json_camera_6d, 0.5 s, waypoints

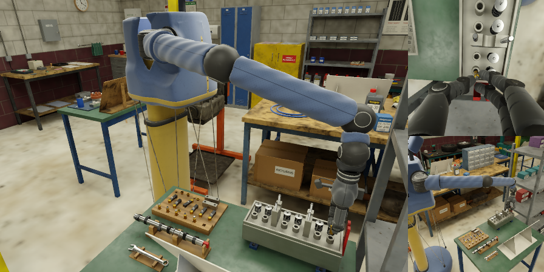R 426 289 841, 2 92 40, 47 -36 81, 0, tips 0 -11 177, 15 14 179, -15 7 176. Camera 763, -2 -91 -41
{"arm": {"position": [0.426, 0.289, 0.841], "rotation": [-0.882, -0.174, 0.437, 0.470, -0.357, 0.807], "gripper": 0.000, "thumb": [0.000, -0.011, 0.177], "index": [0.015, 0.014, 0.179], "middle": [-0.015, 0.007, 0.176]}}

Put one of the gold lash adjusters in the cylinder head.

{"arm": {"position": [0.425, 0.301, 0.844], "rotation": [-0.882, -0.163, 0.442, 0.470, -0.374, 0.799], "gripper": 0.000, "thumb": [0.000, -0.007, 0.175], "index": [0.015, 0.007, 0.176], "middle": [-0.015, 0.007, 0.176]}}
